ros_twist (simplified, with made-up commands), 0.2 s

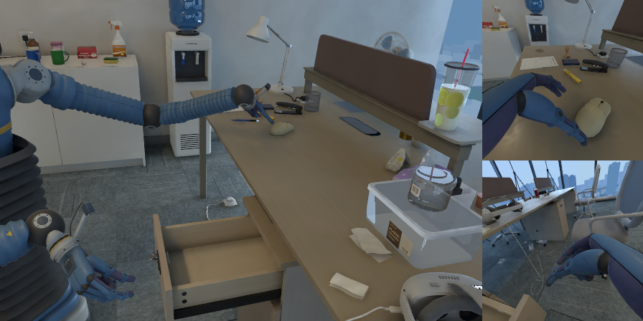R 822 -98 730, 61 53 -59, 66 -75 0, 19, tips 16 17 144, 15 66 142, 6 35 80, -9 32 71. L 698 907 827, 43 55 -72, 79 -61 0, 97, tips 15 15 141, 24 -97 142, 6 -97 142, -9 -31 71. Camera 1346 -574 1379, -41 80 -43, 88 47 4

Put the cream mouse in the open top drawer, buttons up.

right_twist: {linear: {x: 0.000, y: -0.002, z: 0.000}, angular: {x: 0.00, y: 0.00, z: 0.00}}
right_gripper: {position: 0.017}
right_thumb: {thumb_x: 0.000, thumb_y: 0.000, thumb_z: 0.000}
right_index: {index_x: 0.000, index_y: 0.000, index_z: 0.000}
right_middle: {middle_x: 0.000, middle_y: 0.000, middle_z: 0.000}
right_ring: {ring_x: 0.000, ring_y: 0.000, ring_z: 0.000}
left_twist: {linear: {x: 0.104, y: 0.085, z: -0.047}, angular: {x: -0.11, y: 0.09, z: 0.59}}
left_gripper: {position: 0.088}
left_thumb: {thumb_x: 0.000, thumb_y: -0.012, thumb_z: -0.008}
left_index: {index_x: 0.000, index_y: 0.004, index_z: 0.000}
left_middle: {middle_x: 0.000, middle_y: 0.006, middle_z: 0.000}
left_ring: {ring_x: 0.000, ring_y: 0.000, ring_z: 0.000}
